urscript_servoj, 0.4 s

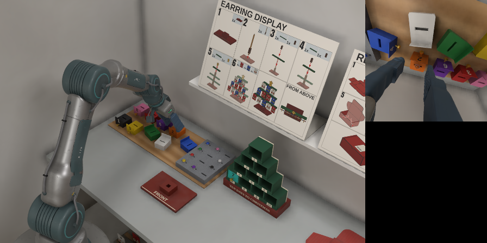R joints -17 27 102 -15 28 29, 652 156 66, 43 0 -90, 0 100 0, 49. Torso joints 26. Base. Camera -416 -935 1277, 57 54 -62, 69 -72 0
servoj([-0.2933, 0.4704, 1.7771, -0.2630, 0.4814, 0.5007])
rq_move(116)
set_torso([0.026])
set_base([0.000, 0.000, 0.0000])

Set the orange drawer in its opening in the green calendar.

servoj([-0.3021, 0.4578, 1.8039, -0.3086, 0.4514, 0.5506])
set_base([0.000, 0.000, 0.0001])
